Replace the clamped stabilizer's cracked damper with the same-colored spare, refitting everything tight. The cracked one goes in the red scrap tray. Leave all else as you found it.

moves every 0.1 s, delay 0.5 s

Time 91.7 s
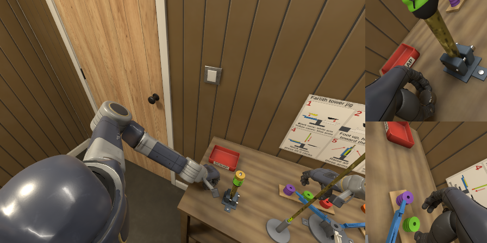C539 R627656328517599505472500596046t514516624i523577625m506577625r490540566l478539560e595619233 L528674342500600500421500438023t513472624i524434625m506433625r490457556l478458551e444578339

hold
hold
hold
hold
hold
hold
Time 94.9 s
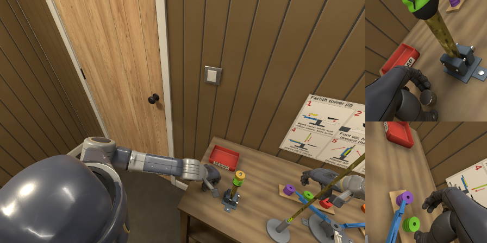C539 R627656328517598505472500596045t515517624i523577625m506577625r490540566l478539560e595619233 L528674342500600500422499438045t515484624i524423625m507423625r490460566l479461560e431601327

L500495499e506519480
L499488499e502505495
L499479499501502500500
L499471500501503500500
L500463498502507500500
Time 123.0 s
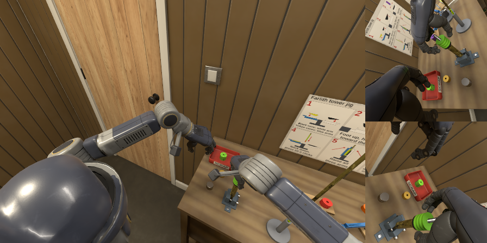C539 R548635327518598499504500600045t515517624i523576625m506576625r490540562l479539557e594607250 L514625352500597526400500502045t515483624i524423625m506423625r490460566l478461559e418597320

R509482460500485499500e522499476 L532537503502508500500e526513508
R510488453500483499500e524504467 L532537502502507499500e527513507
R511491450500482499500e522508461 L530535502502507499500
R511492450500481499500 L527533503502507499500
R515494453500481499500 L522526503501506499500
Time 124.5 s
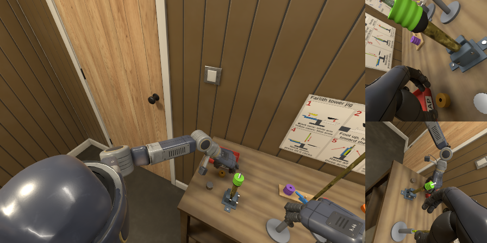C539 R572614278520597516438499579044t515517624i523576625m506576625r490540566l478539560e608612202 L546663358509595530404501527045t515483624i524423625m506423625r490460566l478461559e444611327

R526503497503499496500e499498493
R514502498
R504500499
hold
hold
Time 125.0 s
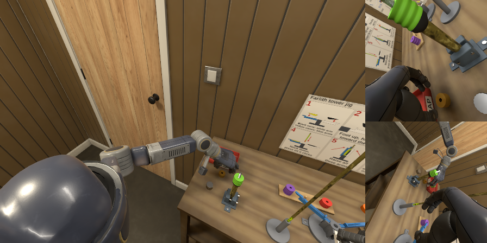C539 R598616268524593527426499567044t515517624i523576625m506576625r490540566l478539560e600618184 L546663358509595530404501527045t515483624i524423625m506423625r490460566l478461559e444611327

hold
hold
hold
R498500501 L499500500
hold
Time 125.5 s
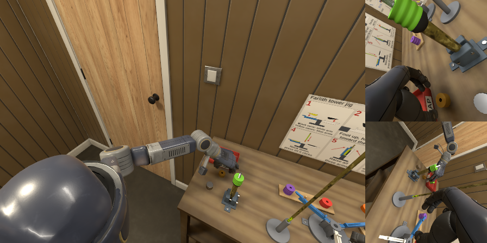C539 R604617268526592529426500567044t515517624i523576625m506576625r490540566l478539560e599617181 L546663358509595530404501527045t515483624i524423625m506423625r490460566l478461559e444611327

hold
L499499499
hold
L499501499t500498500i500501500
L499506499t501492499i499503500m500503500r500500499l501500499
L499513499500500501500t500498500i500501500m500501500r499500500l501500500
L499518499t500501500
L499520500
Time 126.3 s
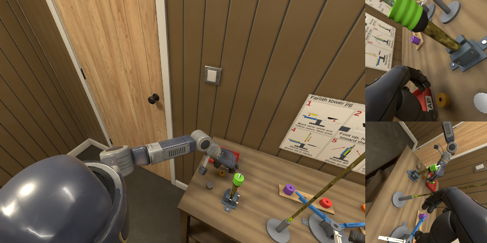C539 R603617268526592529426500567044t515517624i523576625m506576625r490540566l478539560e599617182 L545663358509595530404501527045t515483624i524423625m506423625r490460566l478461559e444611327

L499518500
L499512499r501500500
L499506499
hold
hold
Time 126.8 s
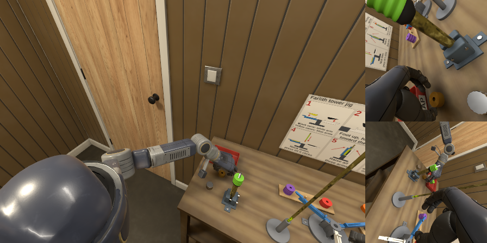C539 R603617268526592529426500567044t515517624i523576625m506576625r490540566l478539560e599617182 L545669358508595530404500527041t515481624i524424625m506425625r490460566l479461559e445613326

hold
Lt500495500i500504500m500505500
hold
hold
Lt500496500i500504500m500505500
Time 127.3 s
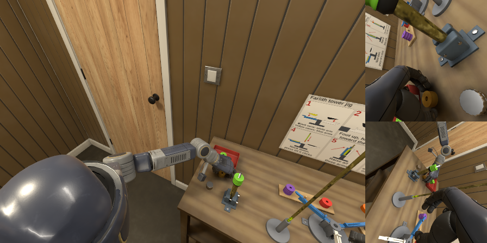C539 R603617269526592529426500567044t515517624i523576625m506576625r490540566l478539560e599617182 L545674358509595529404500527042t515482624i524425625m506425625r490460566l479461559e446615324

Lt500496500i500504500m500505500
Li500504500
Lt500502500i500505500m500505500
Li500505500m499500500
Li500505500m500499500
Li500506500m500499500
Li500506500
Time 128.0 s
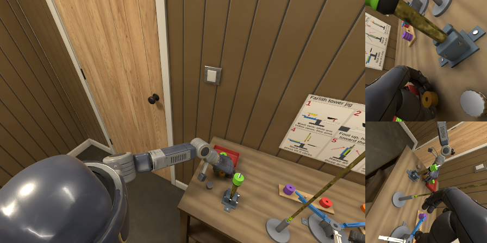C539 R603617269526592529426500567044t515517624i523576625m506576625r490540566l478539560e599617182 L545674358509595529404501527031t515476624i523427625m506432625r490460566l479461559e445615324

Li500507500
Li500507499
Li500508499
Li500507499
Lt500497500i500502500m500501500
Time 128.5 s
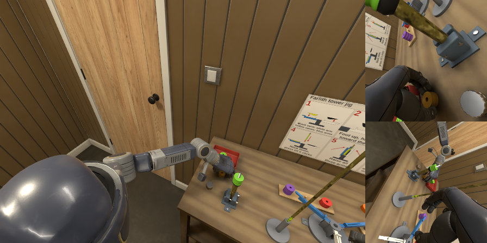C539 R603617269526592529426500567044t515517624i523576625m506576625r490540566l478539560e599617182 L546674358509595529404501527030t515478624i523431626m506433625r490460566l479461559e445615324

Lt501488498i500505498m500505498r500500498l500500499
Lt502479495i499508497m500509497r500500497l500500497
L498500500t502477493i499512496m500510496
L498493500r500500497e499494505
L498482499i498514496m499511496r499500497l501499498e497490507
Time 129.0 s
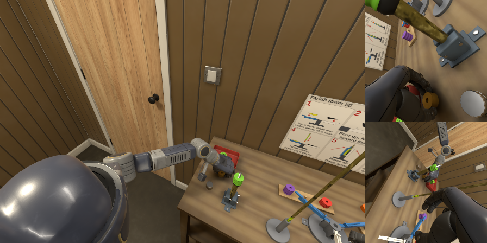C539 R603617269526592529426500567044t515517624i523576625m506576625r490540566l478539560e599617182 L546674358509595529404501527028t515479624i523437626m506433625r490460566l479461559e445615324

L499468498t501482495i497512496m499510496l501499498e496487508
L500457498t501485496i498510497m499508497r500500497l501499498e496484510
L500452497t502482495i498510496m500508497l500500498e496481512
L500450496t502479494i498512496m500509496r500499497l500500498e497479513
R499499499 L500450497t502478494m500510496l500500498e499477513
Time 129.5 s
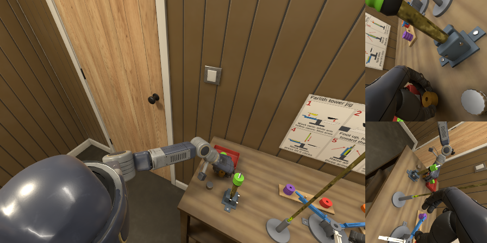C539 R603617268526592529426500567044t515517624i523576625m506576625r490540566l478539560e599617182 L545672358508595529404500527022t515474624i525438625m507435625r491460562l479461556e445614325

L500449497r500499498l500499498e500476512
L500449496r500499498e502476512
R499500499 L499451494e502476511
L500453488e503476510
L502458479r499499499l500499499e503480508
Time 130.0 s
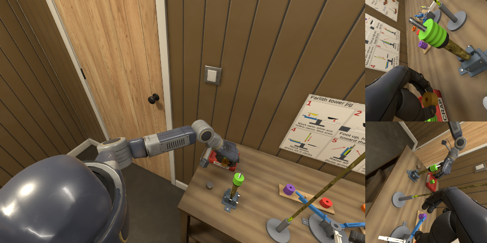C539 R603617268526592529426500567044t515517624i523576625m506576625r490540566l478539560e599617182 L545647357508595530404500527022t515475624i524438625m506436625r490459559l479460553e443605330

L503471468e504486506
L503484460e504491504
L503493457e505495503
L503500459
L502506467
